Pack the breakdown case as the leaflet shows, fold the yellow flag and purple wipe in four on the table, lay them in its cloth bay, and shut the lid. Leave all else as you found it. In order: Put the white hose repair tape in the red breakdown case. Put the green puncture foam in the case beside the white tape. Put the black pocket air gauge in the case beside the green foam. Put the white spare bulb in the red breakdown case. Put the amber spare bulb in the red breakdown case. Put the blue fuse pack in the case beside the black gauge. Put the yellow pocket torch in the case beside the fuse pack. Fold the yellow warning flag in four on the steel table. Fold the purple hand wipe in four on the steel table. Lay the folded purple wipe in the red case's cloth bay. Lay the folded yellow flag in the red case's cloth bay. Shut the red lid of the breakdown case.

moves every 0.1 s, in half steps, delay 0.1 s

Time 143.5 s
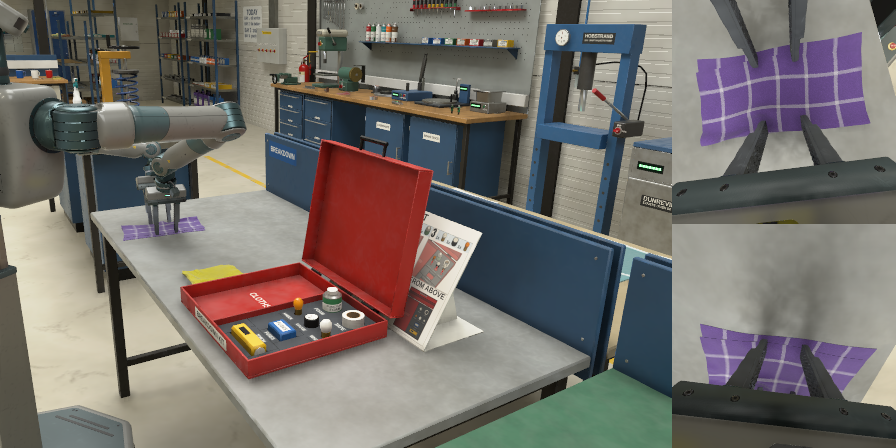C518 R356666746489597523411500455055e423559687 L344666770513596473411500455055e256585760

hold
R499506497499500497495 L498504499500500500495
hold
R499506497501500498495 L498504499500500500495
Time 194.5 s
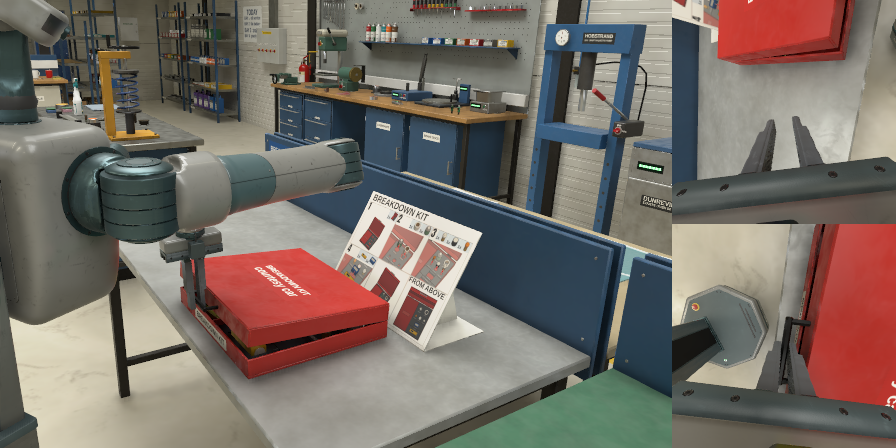C518 R427648558502600502584497554011e505557538 L396632643555582519445552435028e278570607

R494530494498500503500
R496522495
R496514495499500502500
R498510496
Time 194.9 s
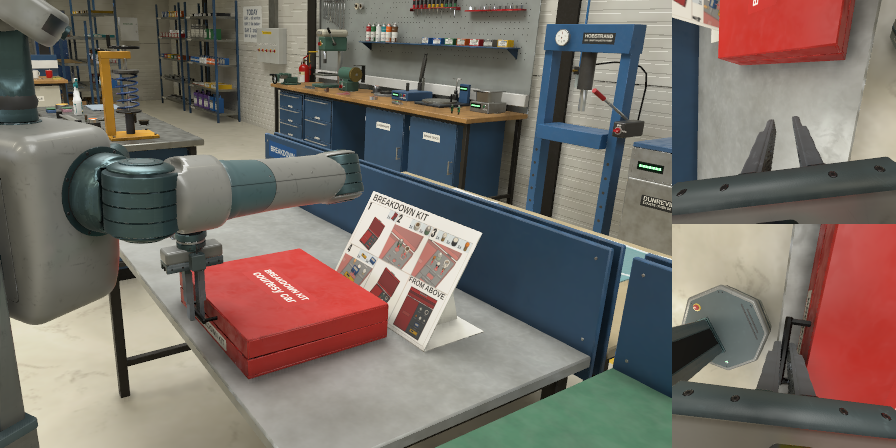C518 R426654558501600501584499554011e505563537 L396632643555582519445552435028e278570607

R498506496
R498506496
hold
hold
R501498498500500500500
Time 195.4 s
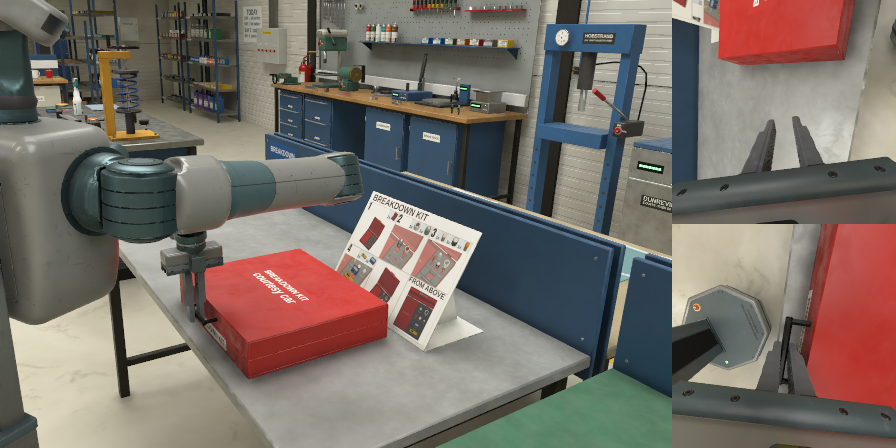C518 R426654558501600501584499554011e505564537 L396632643555582519445552435028e278570607

hold
hold
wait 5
R499498497500500500510
R499498497500500500508
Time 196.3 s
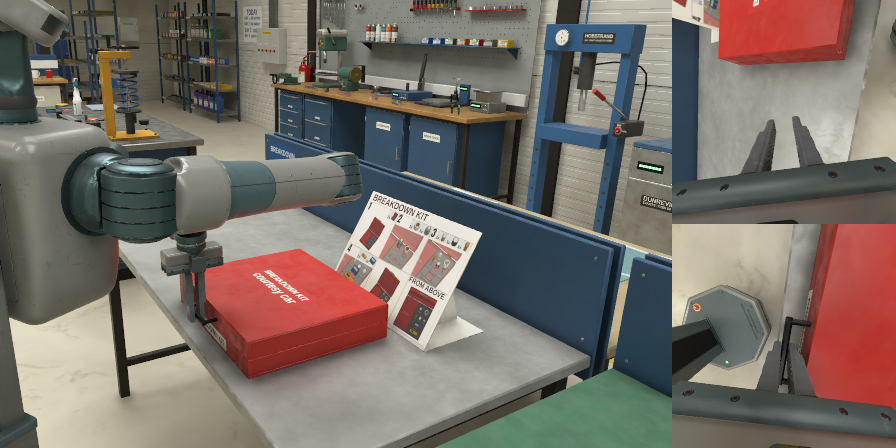C518 R426654558501600501584499554011e505564537 L396632643555582519445552435028e278570607

hold
R500486496
R499466497499500502504
R498444496
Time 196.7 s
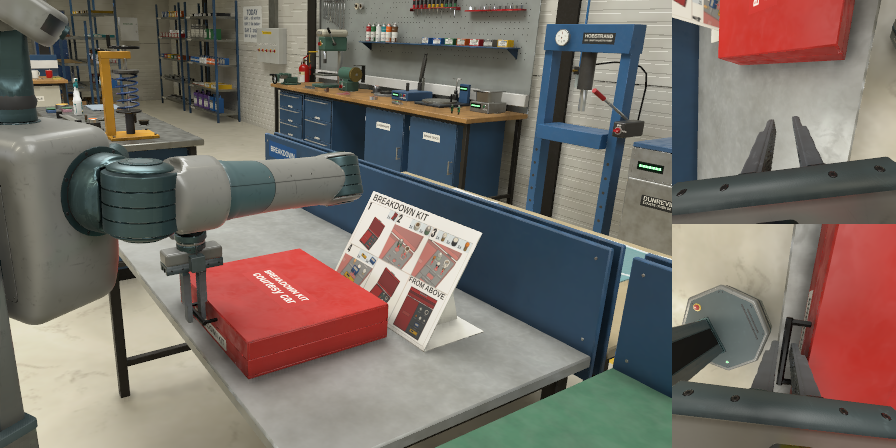C518 R426654558501600500584499554019e505564537 L396632643555582519445552435028e278570607

R499430497499500502518
R499416497
R502406497500500500519
R501396498e500422496
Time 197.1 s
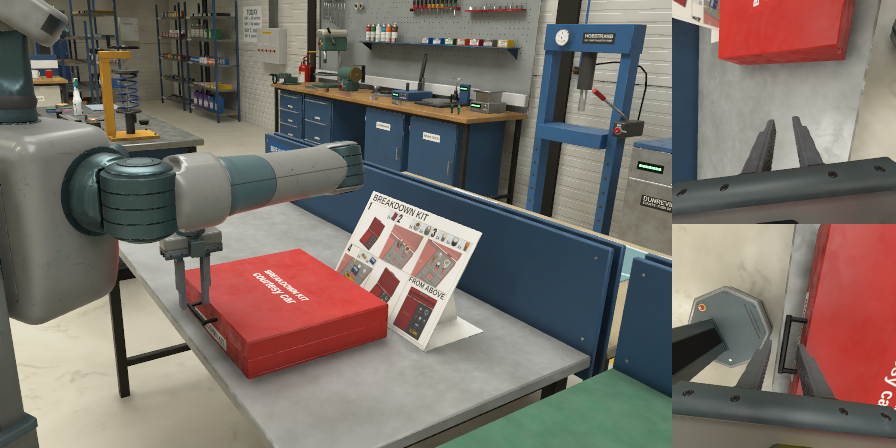C518 R426644558500600500584500554041e506557537 L396632643555582519445552435028e278570607

R502392497
R500412496
R500446496
hold
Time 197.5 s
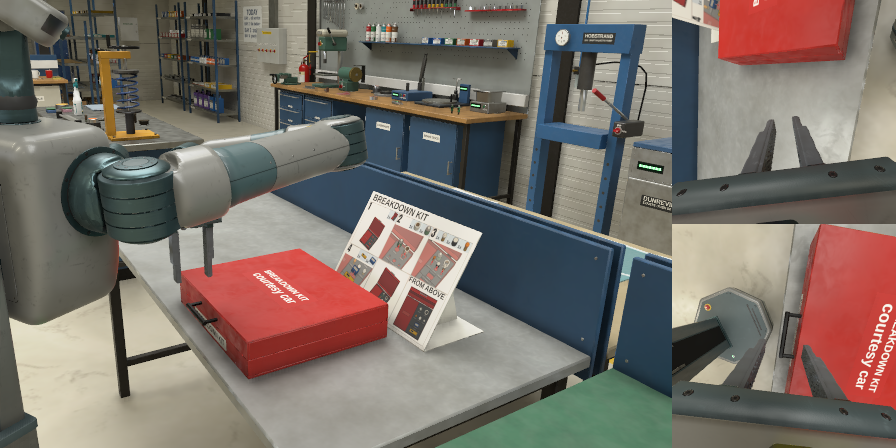C518 R426627558500600500584500554060e506544535 L396632643555582519445552435028e278570607

hold
R501498498
hold
hold
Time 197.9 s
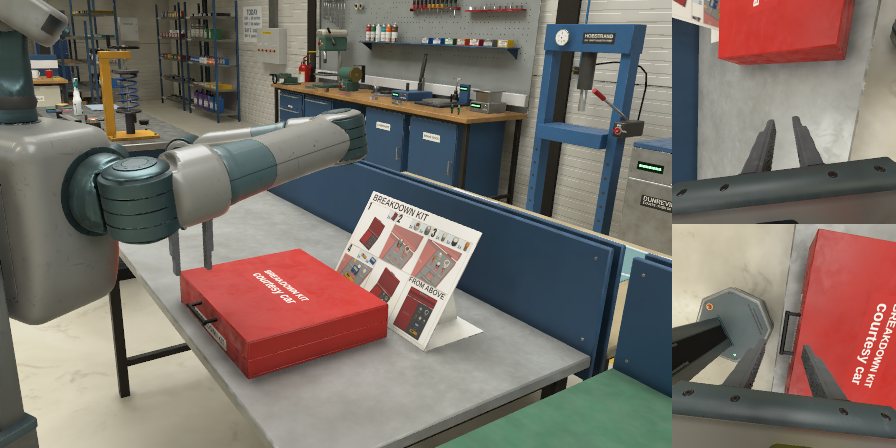C518 R426624558500600500584500554060e507542535 L396632643555582519445552435028e278570608

hold
hold
hold
hold
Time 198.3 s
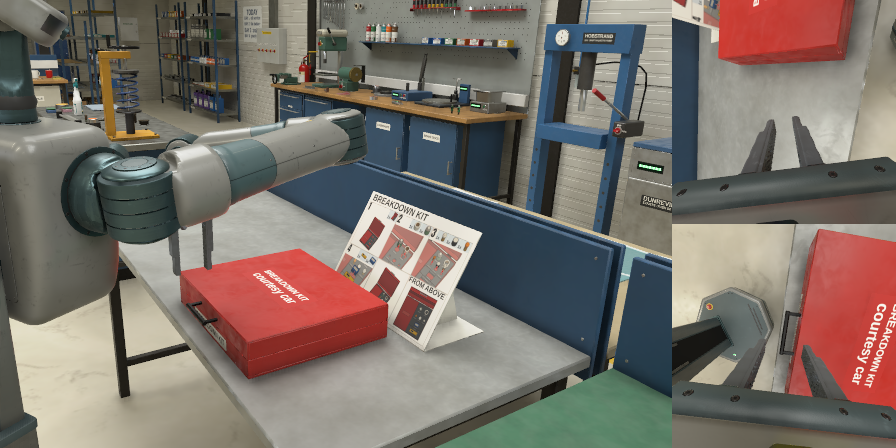C518 R426624558500600500584500554060e506542535 L396632643555582519445552435028e278570607

hold
hold
hold
hold
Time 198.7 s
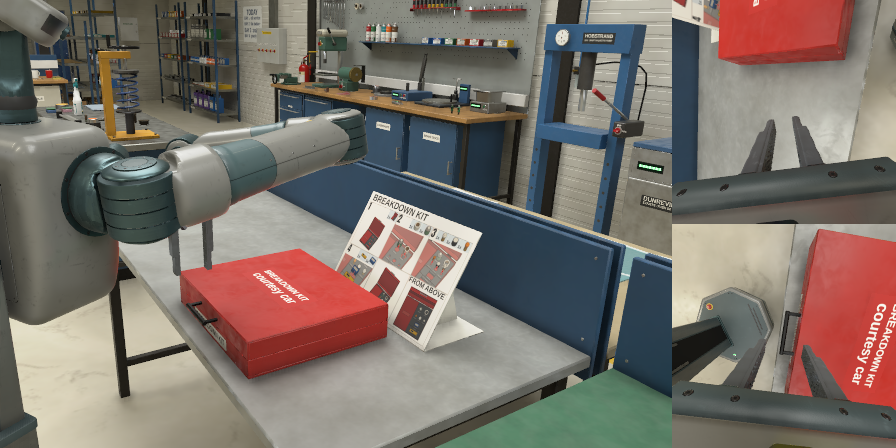C518 R426624558500600500584500554060e506542535 L396632643555582519445552435028e278570607

done
